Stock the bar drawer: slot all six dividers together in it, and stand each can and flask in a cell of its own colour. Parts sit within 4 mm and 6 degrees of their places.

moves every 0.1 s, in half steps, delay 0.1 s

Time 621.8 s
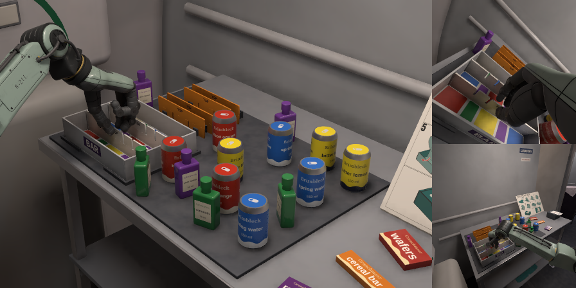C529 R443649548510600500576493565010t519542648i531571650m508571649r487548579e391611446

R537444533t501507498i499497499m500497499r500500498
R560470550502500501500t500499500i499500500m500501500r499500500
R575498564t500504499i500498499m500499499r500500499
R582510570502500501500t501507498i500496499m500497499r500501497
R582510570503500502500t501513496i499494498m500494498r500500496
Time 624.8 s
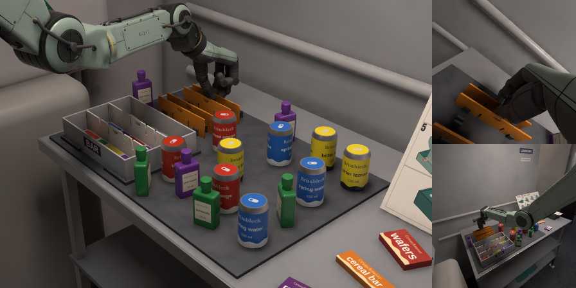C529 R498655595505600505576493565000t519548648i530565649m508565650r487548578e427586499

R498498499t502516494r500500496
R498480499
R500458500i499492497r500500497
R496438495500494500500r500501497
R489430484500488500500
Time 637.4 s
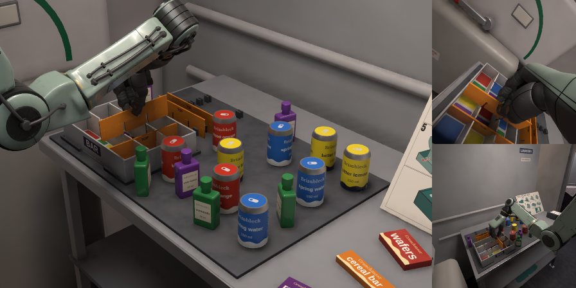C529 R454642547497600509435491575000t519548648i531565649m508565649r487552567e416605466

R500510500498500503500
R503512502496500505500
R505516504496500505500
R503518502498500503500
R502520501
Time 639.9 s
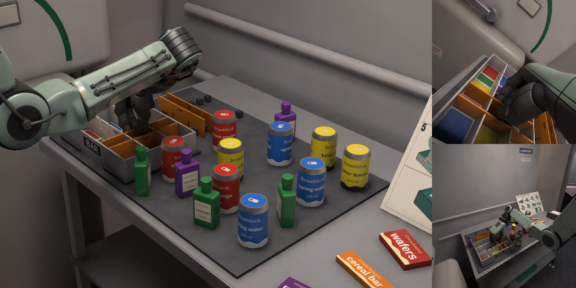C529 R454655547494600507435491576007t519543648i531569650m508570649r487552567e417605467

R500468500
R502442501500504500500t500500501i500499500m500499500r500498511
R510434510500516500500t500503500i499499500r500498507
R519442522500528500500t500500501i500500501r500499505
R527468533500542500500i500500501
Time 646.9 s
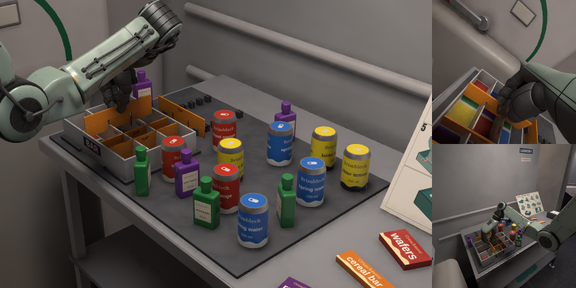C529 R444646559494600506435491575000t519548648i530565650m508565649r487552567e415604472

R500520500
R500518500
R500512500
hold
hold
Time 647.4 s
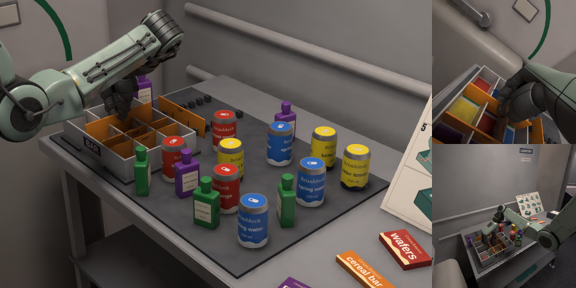C529 R444650559493600506435491575000t519548648i530565650m508565649r487552567e415604472

hold
R500512500
R500522500
R499520502
R500514503t501511496i499494498m500494498
R500510500498500499500t500504499i500498499m500498499
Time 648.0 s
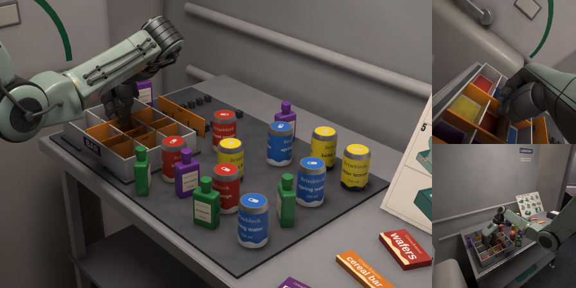C529 R444653559493600506435491575000t519548648i530565650m508565649r487552567e415604472

Rt500499500i500501500m500501500
R500504500
Rt500499500i500501500m500501500
R500502500i500501500m500501500
Rt500497500i500503500m500503500
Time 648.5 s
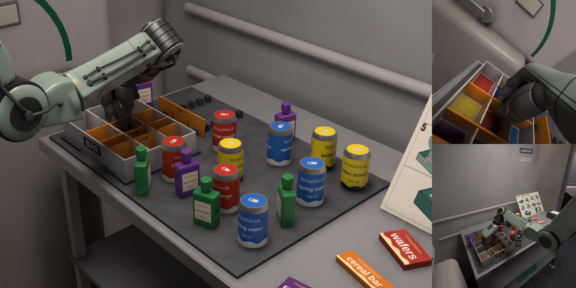C529 R444655559494600505435492575002t519546649i531567650m508567650r487552567e415604472

Rt500496500i500504500m500504500
Ri500503500m500503500r500499501
R500494500t500497500m500501500r500498506
R500470500
R502444501500504500500t501501500i500499500m500499500r500498511
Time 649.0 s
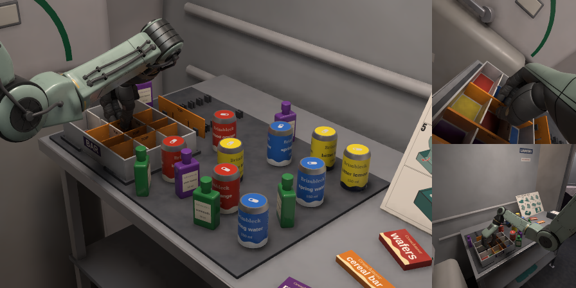C529 R444653559494600505435492575010t519542649i531571650m508571650r487550571e415604472

R511434506500516500500t501504500r500499507
R522440511500528500500t501508498i499497499m500498499r500500503
R531468519500542500500t500501500i500499500m500499500r500500502
R537496521500552500500t500497500
R539510522500556500500
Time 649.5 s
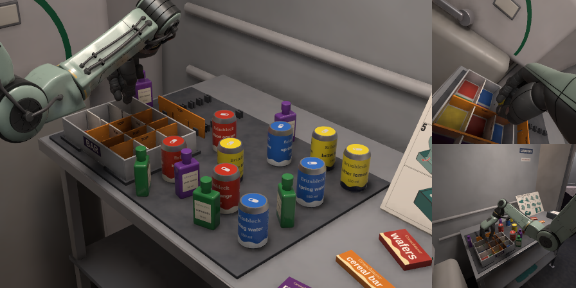C529 R450640562495600507456492590004t520546648i530569649m508569649r487549579e414605470

R540512523498556499500
R540514523498556499500
R540516523501556498500
R540516523500556497500
R539514525500556497500
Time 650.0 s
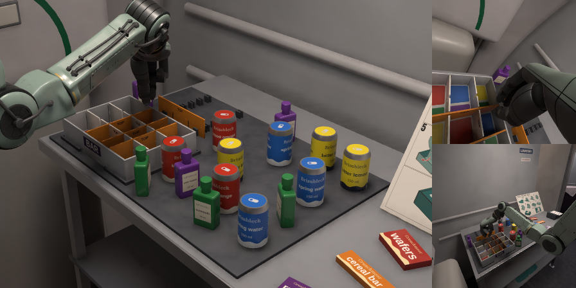C529 R461644568499600507508493599008t520543648i531569650m508569650r487549580e410606469

R539514525501556496500
R539514525500556497500
R540514523500556497500
R540514523500556497500
R534512521500548497500
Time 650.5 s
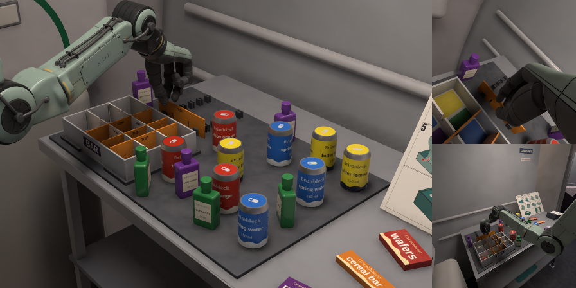C529 R472647574503600506558494581008t520542648i531569650m508569650r487549580e410604474

R527508518500538497500
R516506509500522497500
R505502504500508497500
hold
hold
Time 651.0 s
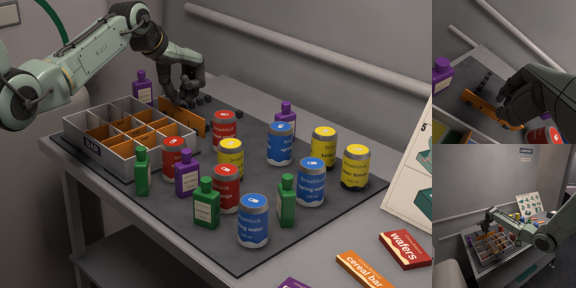C529 R477649578505600505576493565008t520542648i531569650m508569650r487549580e410603478

R498512499
R500522500
R500526500
R500524500t500501500i500499500m500499500
R500518500t500504500i500496500m500495500
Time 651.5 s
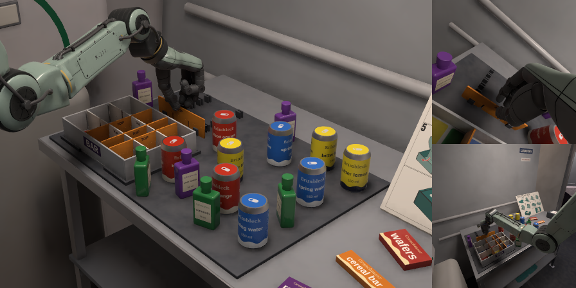C529 R477653577505600504576493565008t520542648i531569650m508569650r487549580e410603478

R500510500i500495500
Rt500504500i500495500m500495500
Rt500499500i500499500m500499500
Rt501506498i499498499m500498498r500500498
Rt501513496i498495498m500495497r500500496
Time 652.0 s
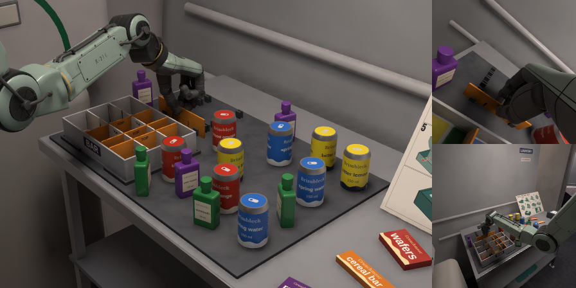C529 R477655578505600505576493565001t520545649i531565650m508565650r487549580e410603478

Rt502517494i498493497m499493496
Rr500500496
R500496500i499492497m499492497r500500497
R500476500r500500497
R498454499500498500500m500492496r500500497
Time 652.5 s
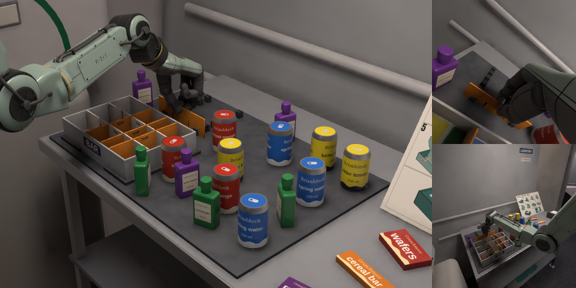C529 R477654577505600504576493565000t520548648i530564650m508565649r487549574e410603478

R492438497500492500500r500501497
R485434494500482500500
R472450491500466500500r500501497
R461472488498454499500
R456488485498450499500
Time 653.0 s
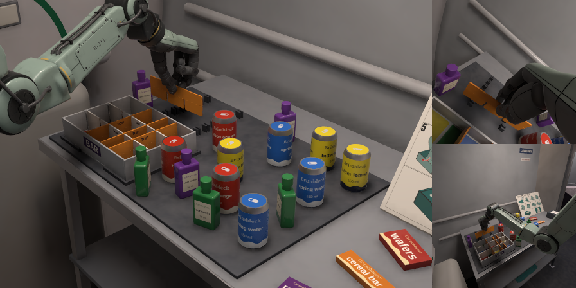C529 R474640576505600506565492575000t520547648i531564650m508564649r487550570e410604476

R456492485500448500500r500501498
R455494486500448500500
R455494486500448500500
R457494487500448500500
R458494486500448500500
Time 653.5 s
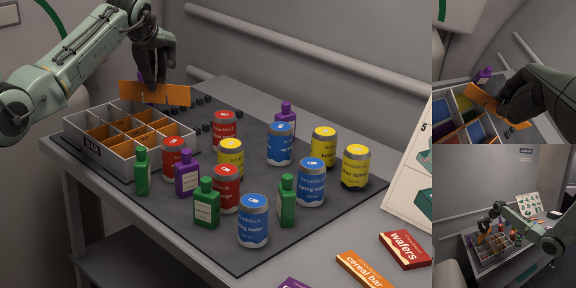C529 R460637572504600508517491598000t520547648i531564650m509564649r487551567e409606470

R456494485500448500500
R455494486500448500500
R457494487500448500500
R457494487499448502500
R457496487497448500500
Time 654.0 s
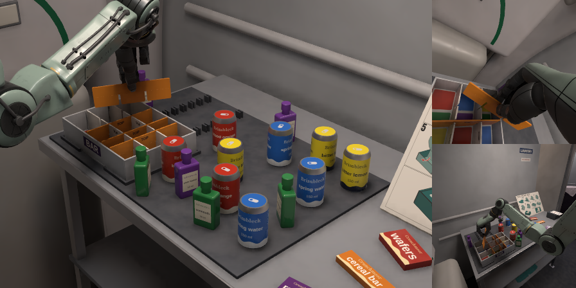C529 R448635568502600510468491594000t520547648i531564650m509564649r487551567e411605471

R458504486498450499500
R466516489500458500500
R473522492499470502500
R485516496499484502500
hold
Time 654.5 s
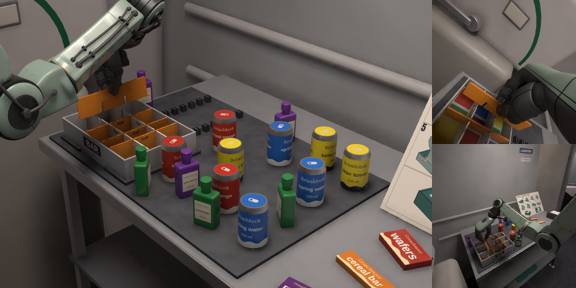C529 R439638565499600509435492576000t520547648i531564650m509564649r487551567e413604474

hold
hold
R500504500499498502500
R500508500499496502500
R502510501
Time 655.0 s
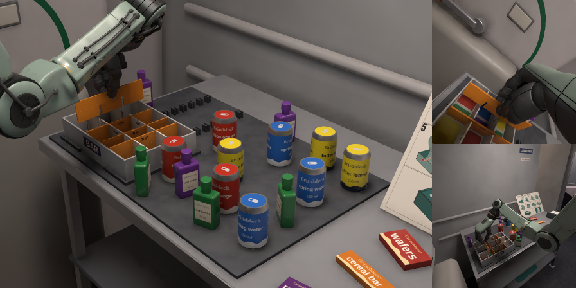C529 R438639565498600509434492574000t520547648i531564650m509564649r487551567e413603474

R500510500
R497510498
R494510495
R495510496499498502500
R500510500
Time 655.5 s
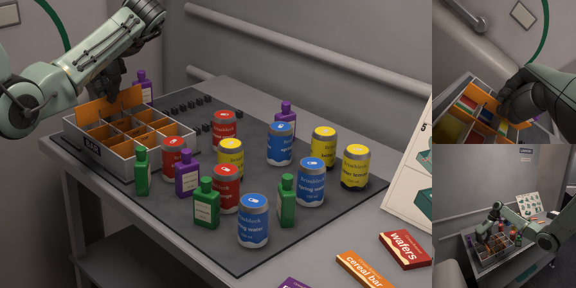C529 R438642565497600508433492574000t520547648i531564650m508564649r487551567e413604474

R503514502496500505500
R505518504495502506500
R503518502
R502518501
R500520500
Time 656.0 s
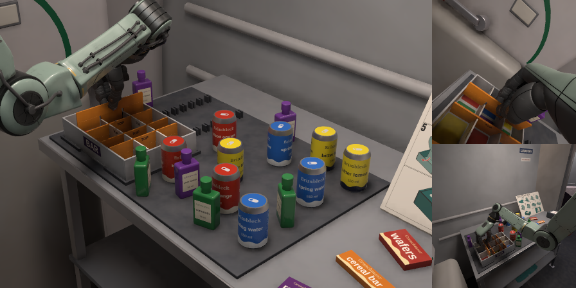C529 R438647565494600506434492574000t520547648i531564650m508564649r487551567e414603475

R500518500
R500510500t501515494m499493497r499501500
R500502500
hold
hold
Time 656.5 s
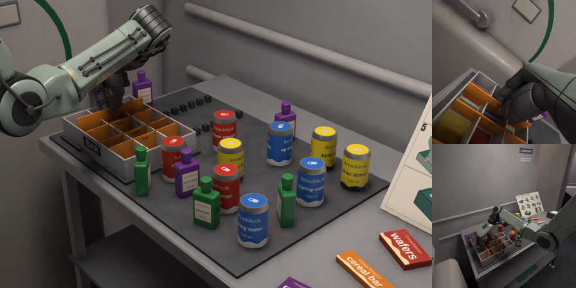C529 R438650565494600506434492574000t520547648i531564650m508564649r486552567e414603475

R500510500
R500522500
R500520500
R500514500t500512496i499495498m499494497
R502510501t500504499i500498499m500498499
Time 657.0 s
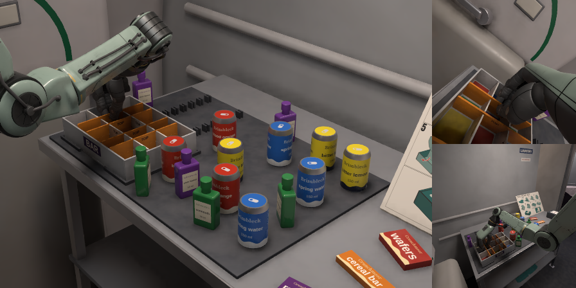C529 R438654566494600506434492574000t520547648i531564650m508564649r486552567e413603475

R500506500t500499500i500501500m500501500
hold
Rt500499500i500501500m500501500
R500502500i500501500m500501500
Rt500497500i500503500m500503500
Rm500503500
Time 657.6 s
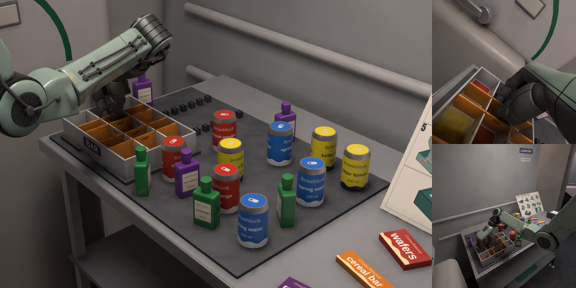C529 R438654566494600506434492574002t520545648i531566650m508566650r486552567e413603475

Ri500503500m500503500r500499501
R500496500i500503500m500503500r500498506
R500472500r501497508
R501448498t500498500i500503500m500503500r501497508
R508436489500506500500t500494500i500505500m500505500r501499506
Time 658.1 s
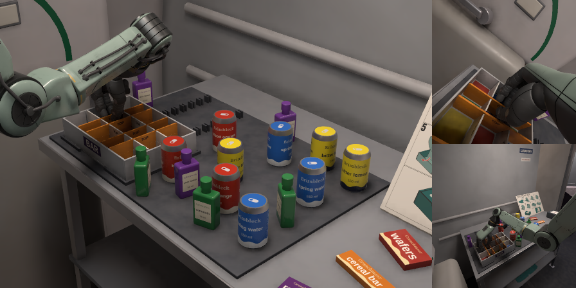C529 R438650566494600506434491574009t520542648i531571650m508571650r486549574e414603475

R518438479498514499500t500491500i500508500m500508500r500500504
R533458460497524500500t500489500i500510500m500510500
R546480442497534500500t500489500i500511500m500511500
R556492429496542499500t500488500i500511500m500511500r500500501
R560494425494544498500t500488500i500511500m500511500
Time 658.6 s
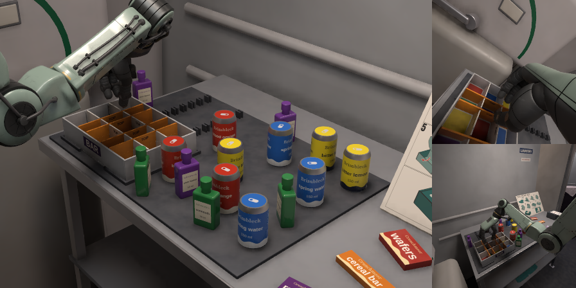C529 R447639555496600506452493587036t519529648i531584650m508584649r487548579e411606466

R561496423494544498500t500490500i500510500m500510500
R562498424496546499500
R564498423496546499500
R564498423494546498500
R561496426494544498500
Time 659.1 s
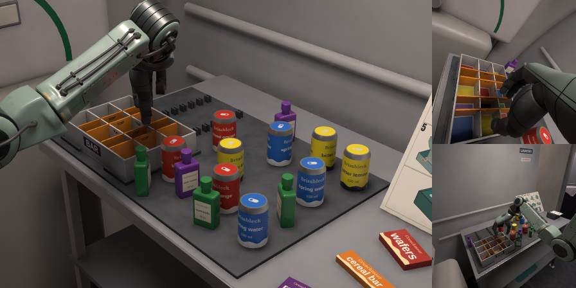C529 R464637533498600503493496600059t519517648i531595650m508596650r487548580e405609454

R556496429494542498500
R544498445494534498500
R531500463496524499500
R517500480497512498500
hold
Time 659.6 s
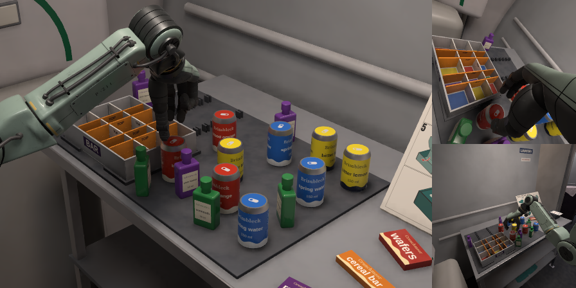C529 R476636519499600500524500597059t519517648i531596650m508596650r487548580e403610451

hold
hold
R500518500
R500536500
R499548502
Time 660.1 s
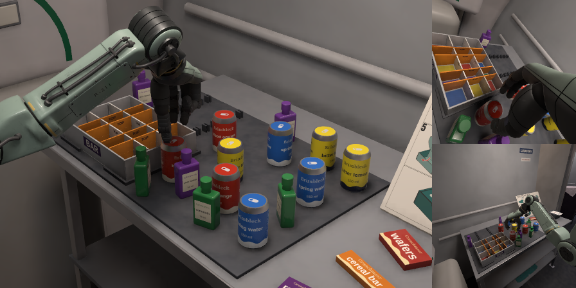C529 R477639518500600499525501597060t519517648i531596650m508596650r487548580e402610450

R499550502t500502500i500498500m500499500
R500540500t500506500i500495500m500495500
R500526500
R500512500i500495500m500495500
Rt500503500i500495500m500496500
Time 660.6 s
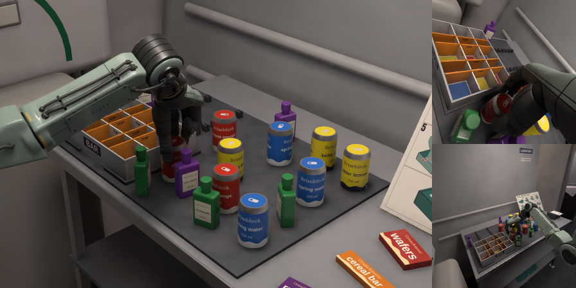C529 R477650518500600499525501597050t519522648i531591650m508591649r487548580e400610449

Rt500498500m500496500
Rt500501500i499500500m500499500
Rt501508499i499498499m500498499r500500498
Rt501515498i499496499m500496498r500500496
Rt501515498i500494499m500494498
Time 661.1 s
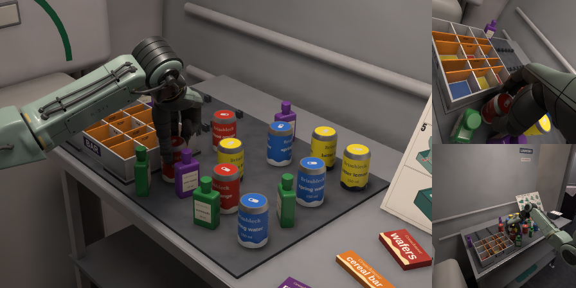C529 R477650518500600499525501597047t520523648i530589649m508589649r487548579e400610449

Rt501514498i500492499m500493498r500500496
Rr500500497
Rr500500497
R500484500r500501497
R500458500
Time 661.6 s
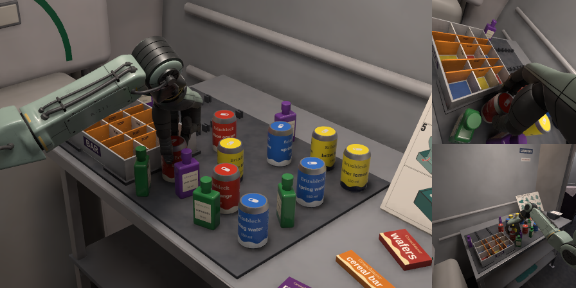C529 R477649518500600499525501597046t519524648i531588650m508589649r487548573e400610449

R494436505t501514498r500501497
R482426514
R460438530r500501497
R438464549
R421484561
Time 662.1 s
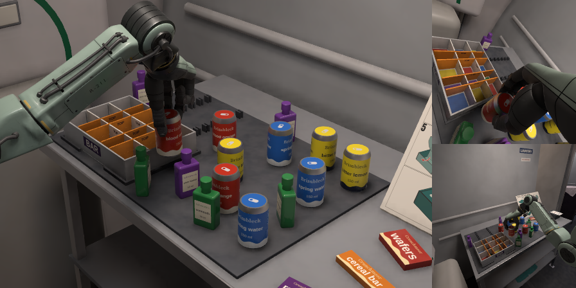C529 R471633523501600500525500597045t519524648i531588650m508589649r487550569e400610451

R415490566m499493499r500501499
R414492568
R414492568
R414494568
R414494568
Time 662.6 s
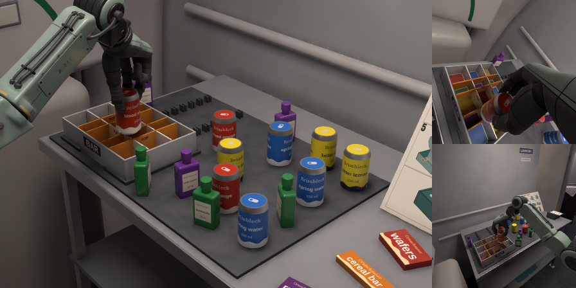C529 R447631542501600499525501597045t519524648i531588650m508588650r487551567e395611452

R414494568502498501500
R415496566
R427502557
R445514543
R467518527
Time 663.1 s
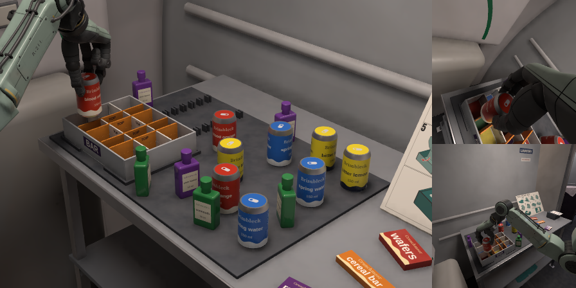C529 R425631559501600499525501597045t519524648i531588650m508588650r487551567e394610457

R487510510
hold
hold
hold
R501504498
